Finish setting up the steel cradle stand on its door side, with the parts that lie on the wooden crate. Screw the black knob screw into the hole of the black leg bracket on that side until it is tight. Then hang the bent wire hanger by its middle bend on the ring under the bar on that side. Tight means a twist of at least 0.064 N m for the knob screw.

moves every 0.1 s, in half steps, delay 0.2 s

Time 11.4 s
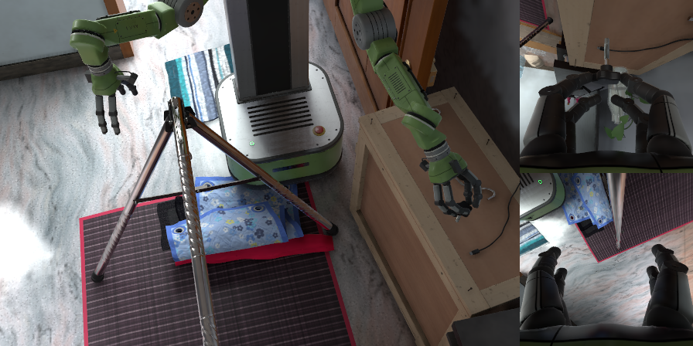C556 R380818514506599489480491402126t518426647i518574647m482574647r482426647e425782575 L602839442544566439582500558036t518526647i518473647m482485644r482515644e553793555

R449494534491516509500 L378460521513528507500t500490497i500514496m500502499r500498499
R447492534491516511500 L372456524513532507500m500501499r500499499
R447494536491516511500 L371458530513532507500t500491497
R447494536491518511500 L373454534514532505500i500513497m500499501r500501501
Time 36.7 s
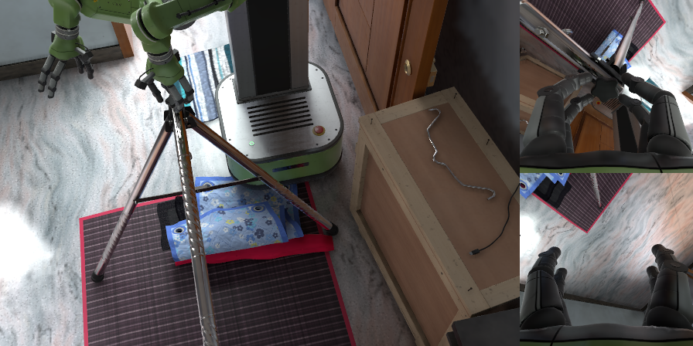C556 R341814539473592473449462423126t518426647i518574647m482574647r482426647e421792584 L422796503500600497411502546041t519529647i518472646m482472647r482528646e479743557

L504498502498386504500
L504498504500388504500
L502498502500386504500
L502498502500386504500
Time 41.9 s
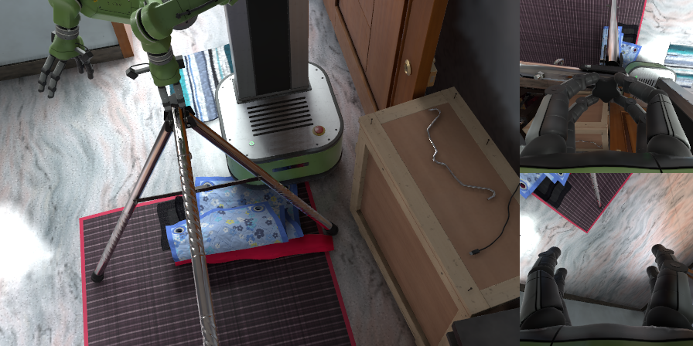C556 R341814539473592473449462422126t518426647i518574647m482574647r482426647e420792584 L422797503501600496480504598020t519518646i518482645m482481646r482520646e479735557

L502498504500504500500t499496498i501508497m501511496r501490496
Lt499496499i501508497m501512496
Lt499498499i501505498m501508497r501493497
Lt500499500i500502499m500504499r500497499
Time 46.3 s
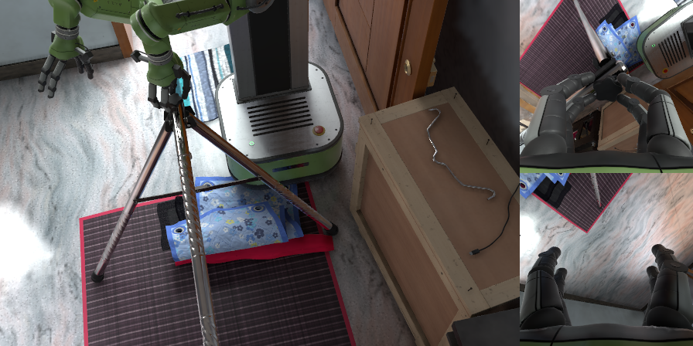C556 R341814539473592473449462423126t518426647i518574647m482574647r482426647e421791584 L422796503501600497534503594025t518521647i518480647m482479647r482522647e477754555

L502498502500614496500
L502496502500616496500t500493498m500510497r500489497
L502496502500616496500
L502496504500616496500m500509497
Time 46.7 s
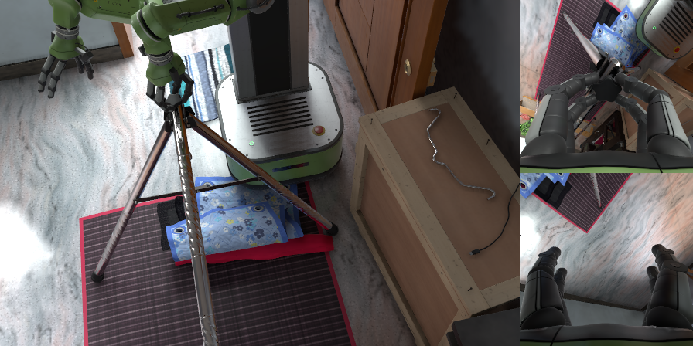C556 R341814539473592473449462423126t518426647i518574647m482574647r482426647e421791584 L422797503500600497580501560021t519519646i518482645m482480645r482521646e477755555

L502496504500616496500
L500496504500614498500
L500496504500614498500
L500496504500616496500
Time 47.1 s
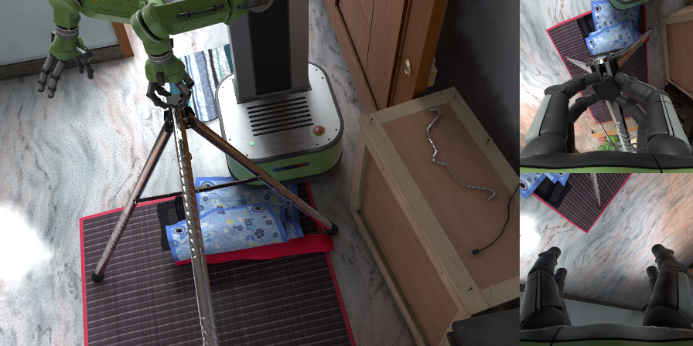C556 R341814539473592473449462423126t518426647i518574647m482574647r482426647e421791584 L423797503501600497598498479021t519519646i518483645m482480645r482521646e477754556

L500496504500616496500
L500496504500616496500
L500496504500616498500
L500496504500616498500
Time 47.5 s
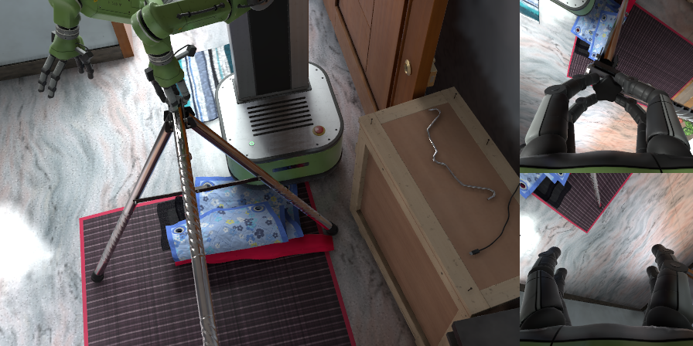C556 R341814539473592473449462422126t518426647i518574647m482574647r482426647e421791584 L423797503501600497549497413021t519519646i518483645m482481645r482520646e478752556

L498496504500614496500
L498496504500616496500
L498496506500616496500
L500498506502616496500i500509497
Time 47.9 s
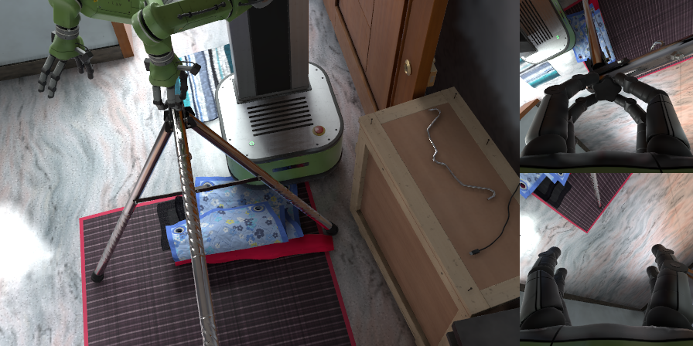C556 R341814539473592473449462423126t518426647i518574647m482574647r482426647e421791584 L423797502501600497457497410021t519519646i518482645m482480645r482519646e478749556

L500498506502616498500
L500496504500616498500
L500496504500616498500
L500498504500614496500
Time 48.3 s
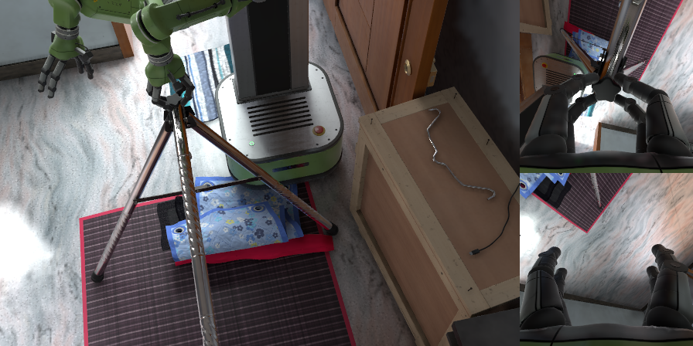C556 R341814539473592473449462423126t518426647i518574647m482574647r482426647e421791584 L423797503500600497404500473021t519518646i518482645m482479646r482519646e479745557

L502496504500614496500
L502496504500616498500
L502498502500616498500
L502498502500616496500
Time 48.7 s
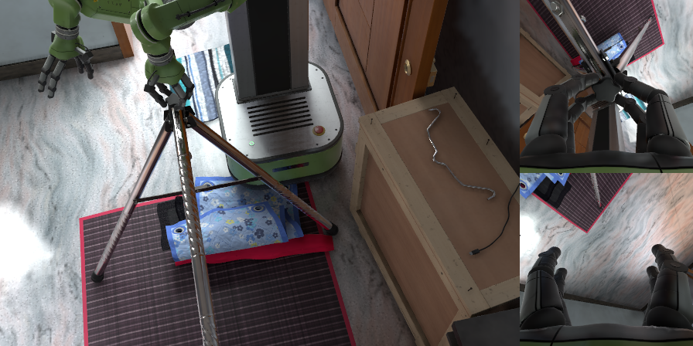C556 R341814539473592473449462423126t518426647i518574647m482574647r482426647e421791584 L423797503501600497411502546020t519518646i518482645m482479646r482519646e479742557

L502496504500614496500
L502496504500580498500
L502496502500534500500
L502496502500508500500
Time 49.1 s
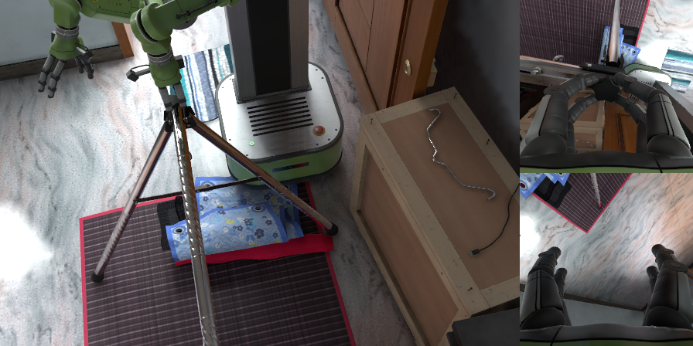C556 R341814539473592473449462423126t518426647i518574647m482574647r482426647e421791584 L422797503501600497476504597020t519518646i518482645m482479646r482519646e479736557

Lt499496498i501508497m501509497r501492497
Lt499498499i501505498m501506498r501496498
Lt500499499i500502499m500503499r500498499
Lt500499500i500499500m500499500r500499500
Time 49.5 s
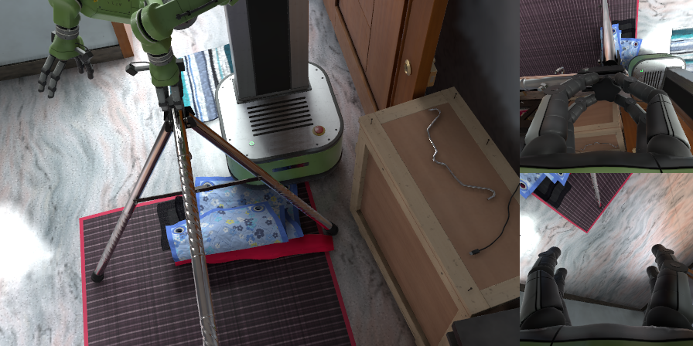C556 R341814538473592473449462422126t518426647i518574647m482574647r482426647e421791584 L422797503501600497491503600022t519519646i518482645m482479646r482520646e479736557

Lt501500500i500499500r500500501
Lt500501500i500498500m500498500r500501500
Lt500502500i500498500m500498500r500502500
Lt500504500i500496500m500496500r500504499
Lt500507500i500494501m500494500r500507500
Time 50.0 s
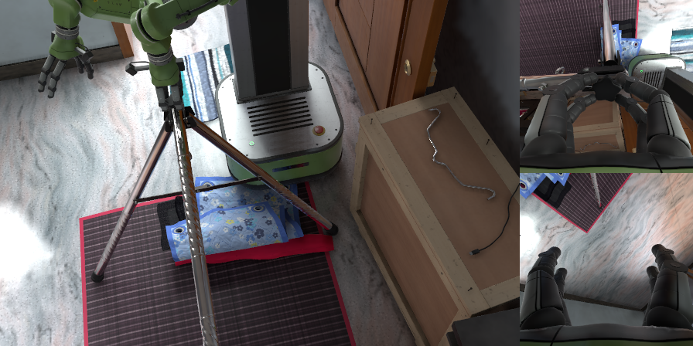C556 R341814539473592473449462423126t518426647i518574647m482574647r482426647e421791584 L422797503500600497491503600025t519521646i518479645m482477646r482522646e479735557

Li500494501
Lm500498500
L504500504500498500500t499502501i500497501m500499501
Re498498500 L504500502500466502500e496536498
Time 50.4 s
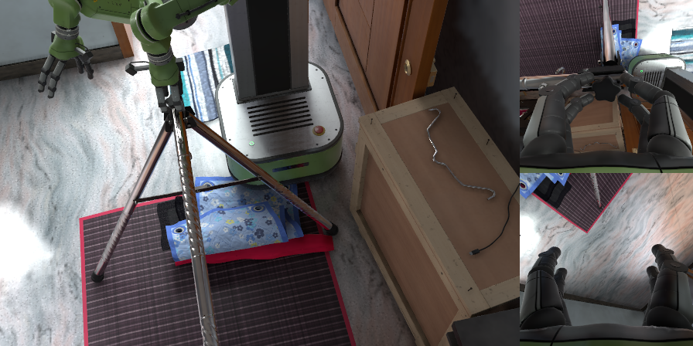C556 R341814539473592473449462423126t518426647i518574647m482574647r482426647e421791584 L422797503501600497491503600038t519527646i518473646m482472646r482528646e479735557

L502498502500422502500
L502500504500394504500
L502496502498386504500
L504500504500386504500
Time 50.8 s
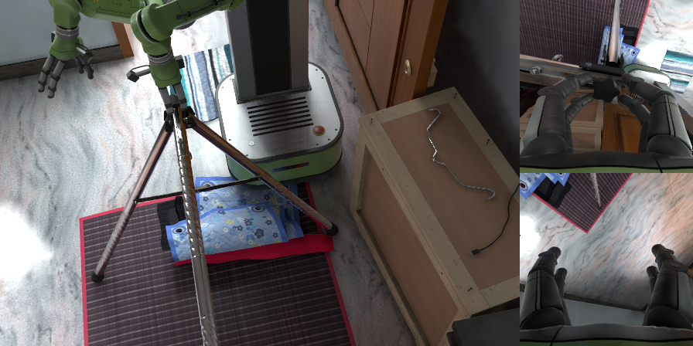C556 R341814539473592473449462423126t518426647i518574647m482574647r482426647e421791584 L422797503501600497455503590041t518529647i518472647m482471647r482529646e479741557

L502498504500386504500
L502500502500386504500
L502498502500386504500
L504498502500386502500
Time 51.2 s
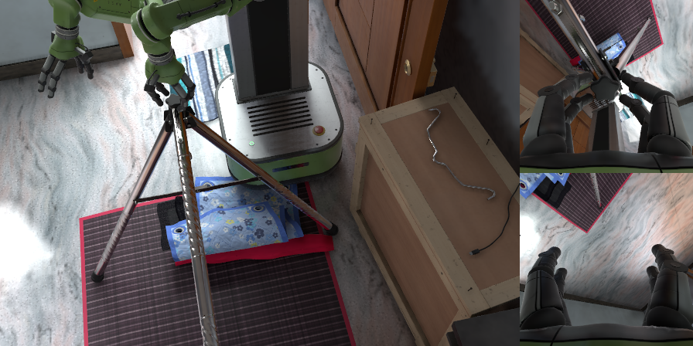C556 R341814539473592473449462423126t518426647i518574647m482574647r482426647e421791584 L422797503500600497401501516041t518529647i518472647m482471647r482529646e478747557

L504498502500386502500
L502496504498386504500
L502498504498386504500
L502498504500386504500
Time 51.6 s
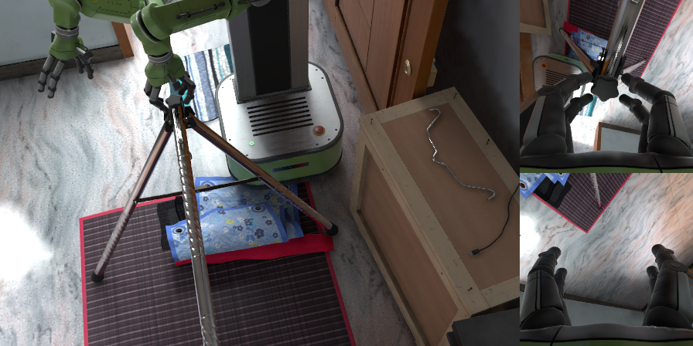C556 R341814539473592473449462423126t518426647i518574647m482574647r482426647e421791584 L422797503500600497416499445041t518529647i518472647m482471647r482529646e478750556

L502498502500386504500
L504498502500386502500
L504498502500386502500
L502498504500386504500
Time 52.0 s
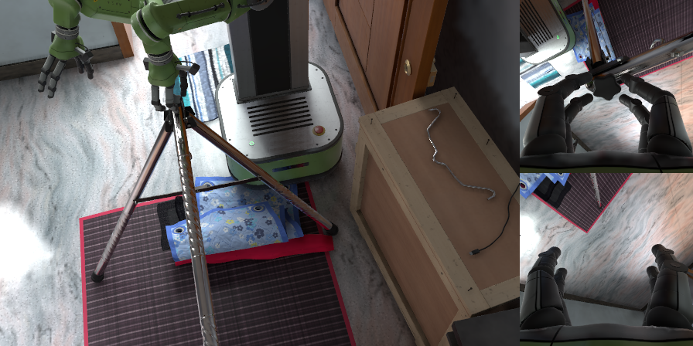C556 R341814539473592473449462423126t518426647i518574647m482574647r482426647e421791584 L422797503501600497496497400041t518529647i518472647m482471647r482529646e477753556

L502498504500386504500
L502496502498386504500
L504498502498386504500
L504500504500386504500
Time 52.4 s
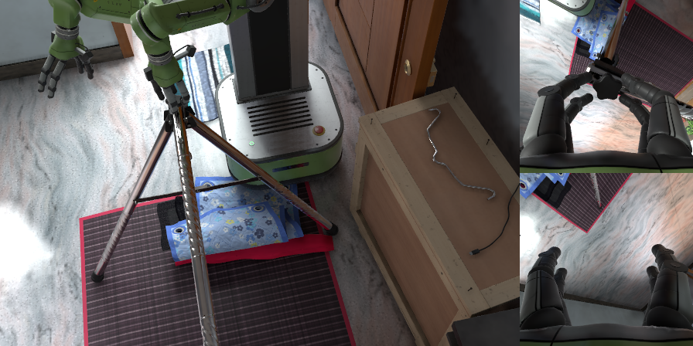C556 R341814539473592473449462423126t518426647i518574647m482574647r482426647e421791584 L422796503501600497572497431041t518529647i518472647m482471647r482529646e477754555

L502498502500384504500
L502496502500386504500
L504498504500386504500
L504498502500386504500
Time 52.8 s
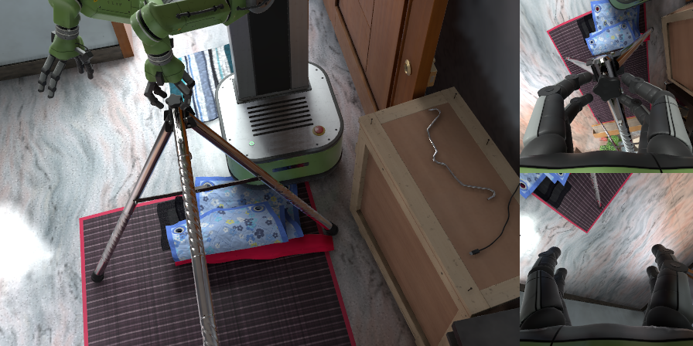C556 R341814539473592473449462423126t518426647i518574647m482574647r482426647e421791584 L422797503501600497600500508041t518529647i518472647m482471647r482529646e477755555

L502498502500386504500t500498500i500501500m500501500r500499500
L502498502498386504500t500492500i500507500m500507500r500494500
L504500504498388504500t500488500i500512500m500512500r500489500
L504498504500452502500t500494500i500507500r500489500
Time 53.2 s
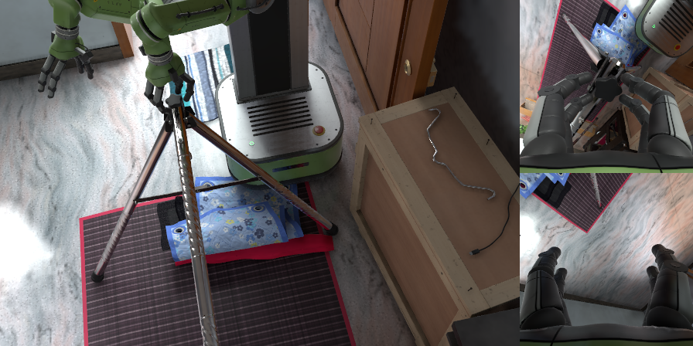C556 R341814539473592473449462423126t518426647i518574647m482574647r482426647e421791584 L422796503500600497568502573039t518527647i518472647m482472647r482528646e477754555

L502498504500544498500t500499499i500505500m500506500r500495500
L502498502500600496500t500496498i500503499m500505498r500497499
L502498502500614496500t500491497i500508497m500509496r500492497
L502498502500616498500t500488496i500512495m500513494r500486494
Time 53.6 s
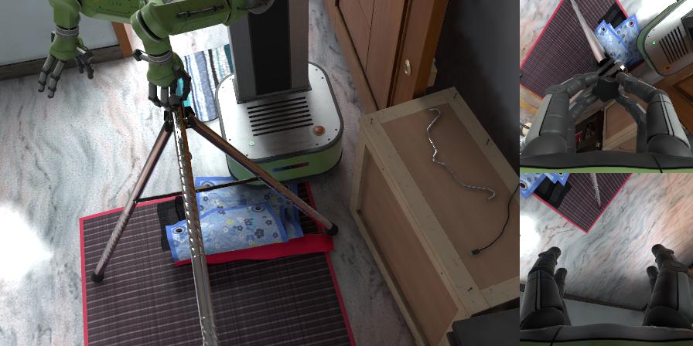C556 R341814539473592473449462423126t518426647i518574647m482574647r482426647e421791584 L422797503501600497561502579024t518521647i518481647m482479648r482522647e477755555

L502498502500616498500m500513495r500487495
L502496504500614496500
L502496504500616496500
L500496504500616496500
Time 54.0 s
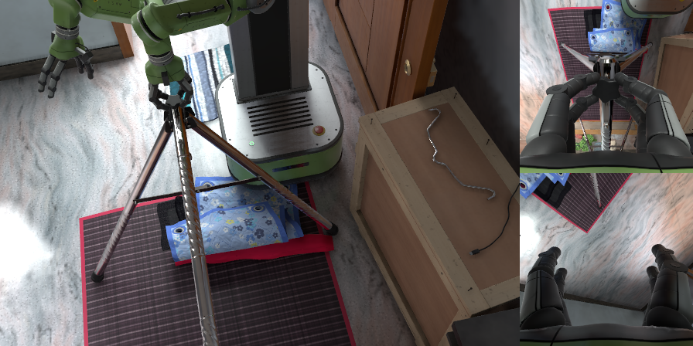C556 R341814539473592473449462422126t518426647i518574647m482574647r482426647e421791584 L423797503500600497600500507019t519518646i518484645m482480646r482521646e477755555

L500496504500616496500
L500496504500616496500
L500496502500614498500
L500496504502614498500
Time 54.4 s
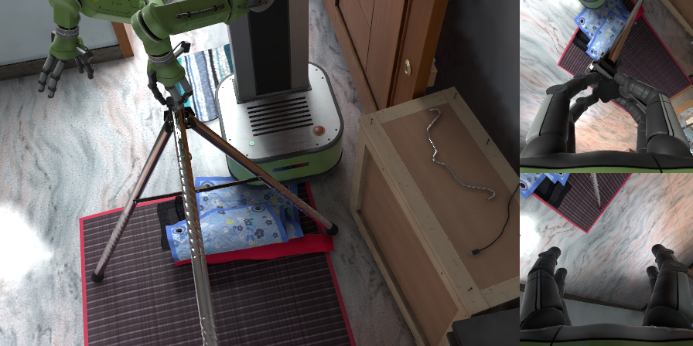C556 R341814539473592473449462423126t518426647i518574647m482574647r482426647e421791584 L423797503501600497563497422019t519518646i518484645m482481646r482521646e477753556

L500496504500616496500
L498496504500616496500
L498496504500616498500
L498496506500616498500
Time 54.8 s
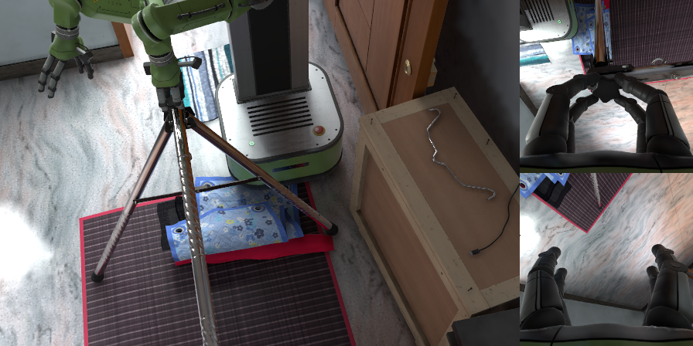C556 R341814538473592473449462422126t518426647i518574647m482574647r482426647e421791584 L423797503501600497493497400019t519518646i518483645m482481646r482521646e478752556

L498496506500616498500
L498496504500616496500
L500496504500616496500
L500496504500614498500
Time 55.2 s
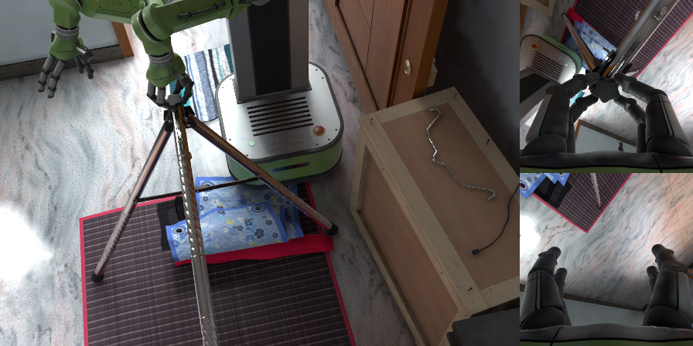C556 R341814539473592473449462423126t518426647i518574647m482574647r482426647e421791584 L423797503501600497420499439019t519517646i518483646m482480646r482520646e478749556

L500496504502614498500
L500496504500616498500
L500496504500616498500
L500496504500616496500
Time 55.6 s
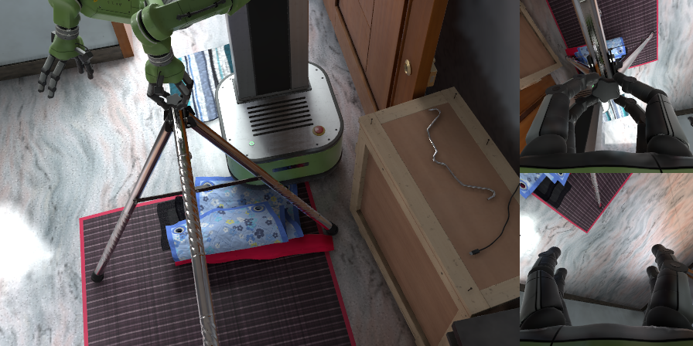C556 R341814538473592473449462422126t518426647i518574647m482574647r482426647e421791584 L423797503501600497402501520018t519517646i518483646m482480646r482520646e479745557

L502496504500614496500
L502496504500598498500
L502496504500576498500
L502496502500562498500
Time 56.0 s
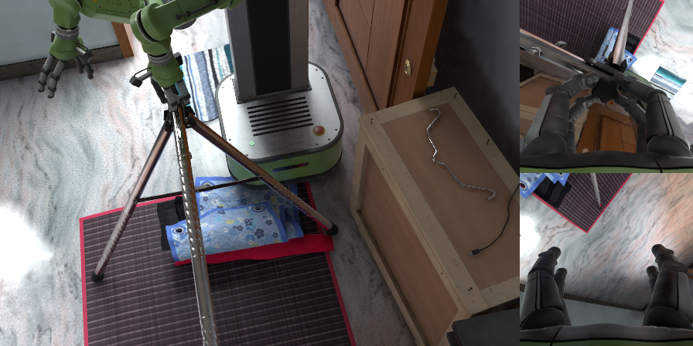C556 R341814538473592473449462422126t518426647i518574647m482574647r482426647e421791584 L422797503501600497449503586018t519517646i518483646m482480646r482520646e479739557

L502496502500558498500
L502496502500540500500
hold
L504496502500502500500
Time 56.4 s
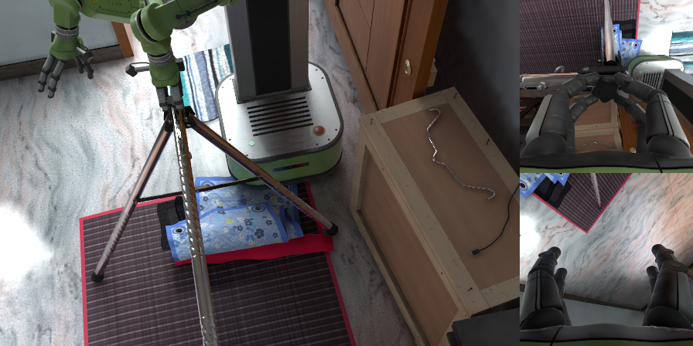C556 R341814539473592473449462423126t518426647i518574647m482574647r482426647e421791584 L422797503500600497495503600018t519517646i518483646m482480646r482520646e479736557

hold
Lt499493497i500509497m500511496r500491497
Lt499496498i500505498m500508497r500494498
Lt499504500i500497500m500500499r500501500
Lt499509501i500490501m500493501r500507501
Lt500510501i500489501m500492501r500508501
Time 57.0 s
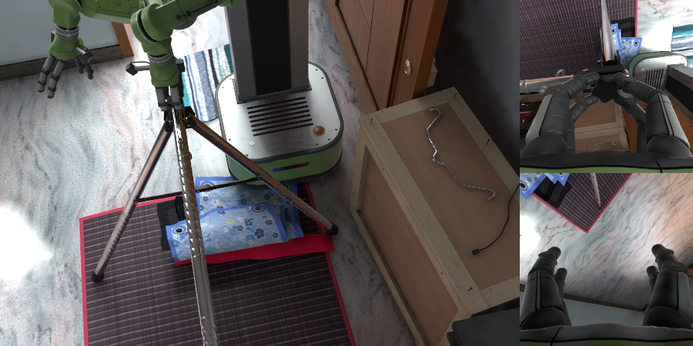C556 R341814538473592473449462422126t518426647i518574647m482574647r482426647e421791584 L422797503501600497495503600020t519518646i518482646m482479646r482520646e479736557

L502498504t500508501i500491501m500493501r500508501
Lt500503500i500496500m500497500r500504500
Lr500501500
L504500502500496500500
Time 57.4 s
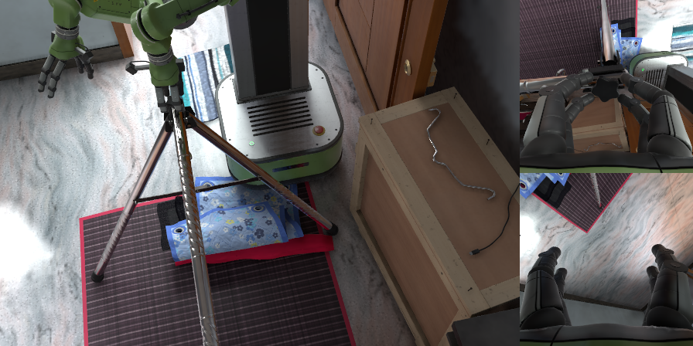C556 R341814539473592473449462423126t518426647i518574647m482574647r482426647e421791584 L422797503500600497495503600041t518529647i518472647m482472647r482529647e479736557

L504500502500462502500
L502498504500418502500
L502498504500392504500
L502498502500386504500
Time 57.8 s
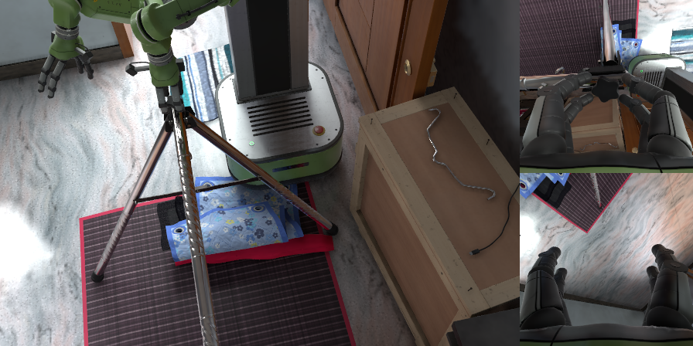C556 R341814539473592473449462423126t518426647i518574647m482574647r482426647e421791584 L422797503500600497484503599041t518529647i518471646m482472647r482529647e479737557

L504500502500384504500
L502498502498384504500
L502500504500386504500
L502498504500386504500
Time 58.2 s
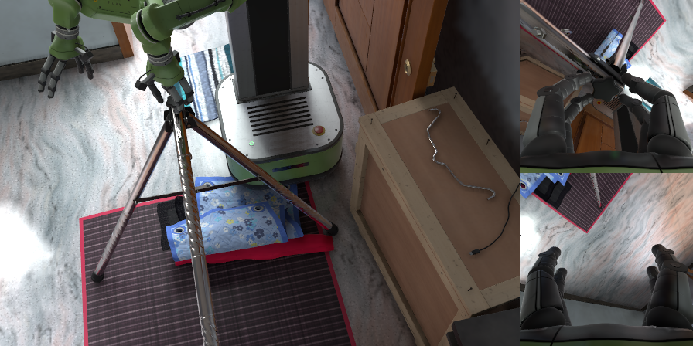C556 R341814539473592473449462422126t518426647i518574647m482574647r482426647e421791584 L422797503500600497411502547041t518529647i518471646m482472647r482529647e479744557

L504498502500384502500
L504498504500384502500
L502498504498386504500
L502498504498386504500
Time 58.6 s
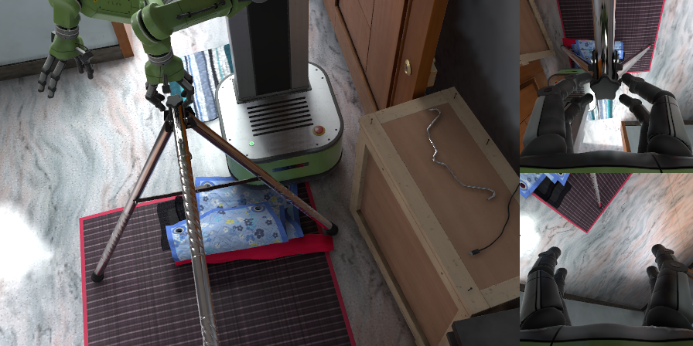C556 R341814539473592473449462423126t518426647i518574647m482574647r482426647e421791584 L422797503500600497403500474041t518529647i518471646m482472647r482529647e478748556

L502500502500384504500
L502498502500384504500
L504498502500386504500
L504498504500386504500
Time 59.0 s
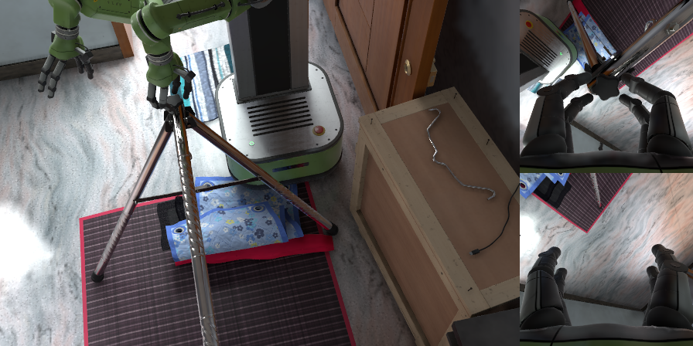C556 R341814539473592473449462423126t518426647i518574647m482574647r482426647e421791584 L422797503500600497456497410041t518529647i518471646m482472647r482529647e478751556

L504498502500384504500
L502498502500384504500
L502498502500386502500
L502498504500386502500
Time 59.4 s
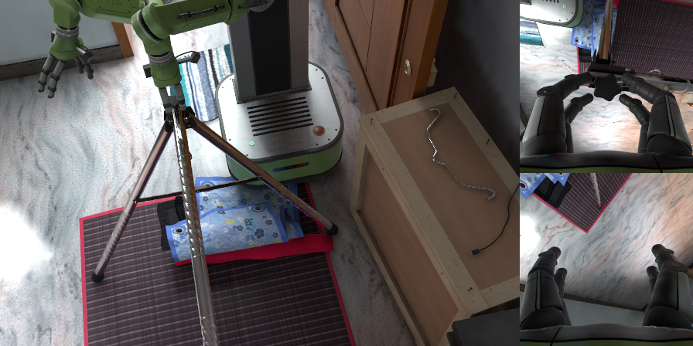C556 R341814539473592473449462423126t518426647i518574647m482574647r482426647e421791584 L422797503500600497548497412041t518529647i518471646m482472647r482529647e477754556

L502496504500384504500
L504498504500384504500
L504498502498386504500
L502500502498386504500
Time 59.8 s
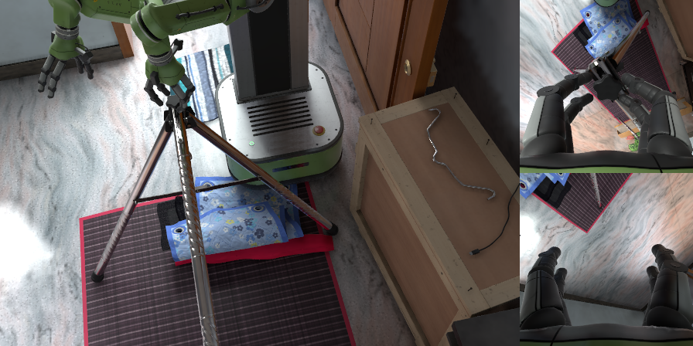C556 R341814539473592473449462423126t518426647i518574647m482574647r482426647e421791584 L422797503501600497598499478041t518529647i518471646m482472647r482529647e477754555

L502498502500384504500
L502498502500384504500t500498500i500501500m500502500r500498500
L504498502500386504500t500492500i500507500m500508500r500492500
L504498504498392504500t500488500i500512500m500512500r500488500
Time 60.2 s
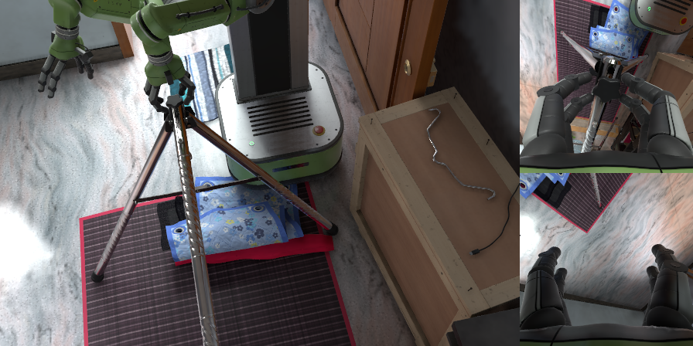C556 R341814539473592473449462423126t518426647i518574647m482574647r482426647e421791584 L422797503501600497581501559041t518529647i518471646m482472647r482529647e477754555

L504498504498460502500t500498499i500502499m500503499r500497499
L502498504500550498500t500497498i500505498m500506497r500493497
L502498502500602496500t500494498i500508497m500512496r500489496
L502498502500616498500t500492498i500511497m500513496r500487496
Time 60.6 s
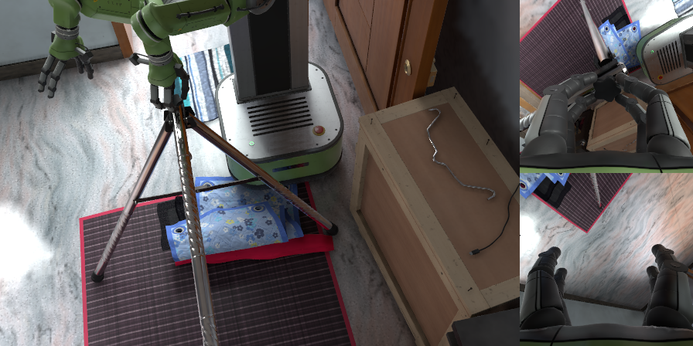C556 R341814539473592473449462423126t518426647i518574647m482574647r482426647e421791584 L423797503501600497545503589027t518521646i518478646m482478647r482522647e477755555

L502498504500616498500i500508498
L502498504500616496500i500506498
L502498504500616496500
L502498502500614496500
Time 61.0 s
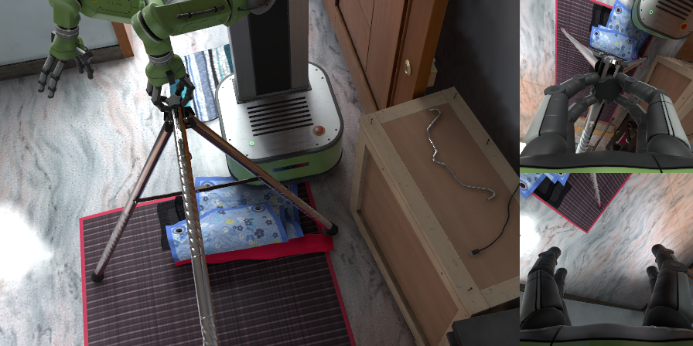C556 R341814539473592473449462423126t518426647i518574647m482574647r482426647e421791584 L423797503500600497597501526021t519519646i518482645m482480646r482520646e477755555

L502498502500614496500
L502496502500616496500
L500498504500616496500
L500498504500616496500
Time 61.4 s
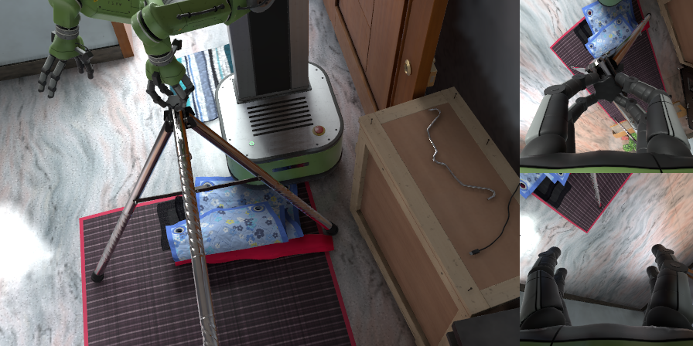C556 R341814539473592473449462423126t518426647i518574647m482574647r482426647e421791584 L423797503501600497583498445021t519520646i518482645m482480646r482520646e477754556

L500498504500616498500
L500498502500614498500
L500498504500614496500
L500498504500616496500
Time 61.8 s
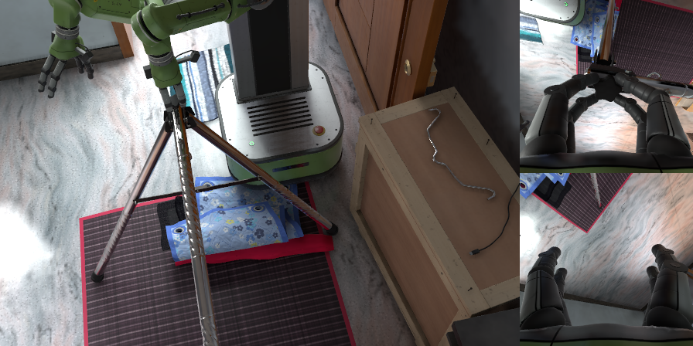C556 R341814539473592473449462422126t518426647i518574647m482574647r482426647e421791584 L423797503500600497513497401021t519519646i518482645m482481646r482520646e478752556

L500498504500616496500
L500498504500616496500i500507498m500510497r500491497
L500498504500616496500
L500498504502616498500
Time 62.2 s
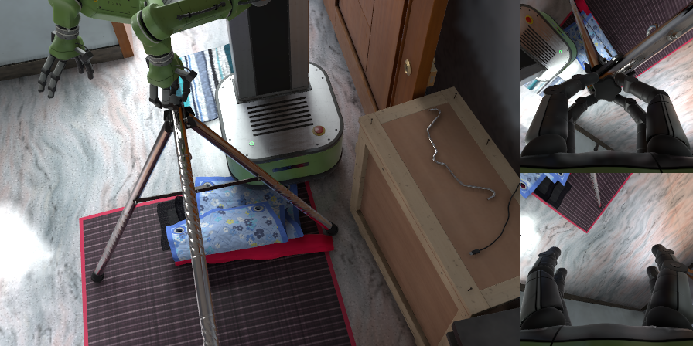C556 R341814539473592473449462423126t518426647i518574647m482574647r482426647e421791584 L423797503501600497434498425021t519519646i518481645m482480646r482519645e478748556

L500498504502614498500
L500498504500614498500
L500498504500616496500t499495498i501509497m501512496
L500498504500616496500
